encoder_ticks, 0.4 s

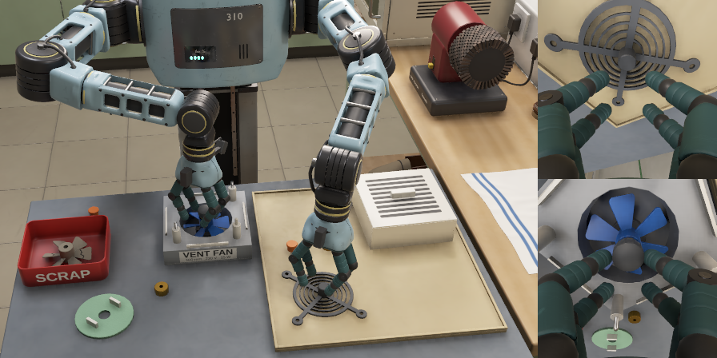R joints 96 28 -100 102 -91 83 -161, 459 -71 71, 7 -5 -100, 59 81 0, 27, tips 19 -22 131, 19 22 132, -19 22 131, -19 -22 131. L joints 97 12 -117 43 -65 67 81, 662 132 65, 16 -12 -98, 57 82 0, 32, tips 19 24 131, 19 -24 131, -19 -24 131, -19 24 131. Torso joints 683. Base. Camera 1542 -82 977, -79 11 -61, 13 99 0
3144,2365,907,3204,1016,2996,222,27,19,-22,131,19,22,132,-19,22,131,-19,-22,131,3154,2187,720,2538,1313,2810,2973,32,19,24,131,19,-24,131,-19,-24,131,-19,24,131,683,0,0,2048

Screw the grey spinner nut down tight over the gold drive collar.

3146,2365,904,3203,1017,2987,145,8,19,-12,128,19,6,126,-19,8,126,-19,-7,126,3155,2188,719,2540,1313,2810,2974,32,19,24,131,19,-25,131,-19,-24,131,-19,24,131,683,0,0,2048
